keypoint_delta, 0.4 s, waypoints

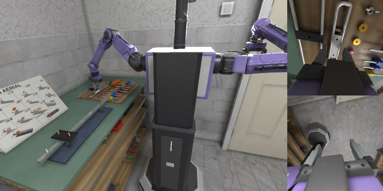R 685 249 896, 0 100 0, 96 0 -28, 94. L -442 486 1150, 0 100 0, 94 0 -33, 52. Base. Camera 1315, -2 45 89, 100 5 0

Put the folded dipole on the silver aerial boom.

R500500500 L500517500501500501501500501 B500500500
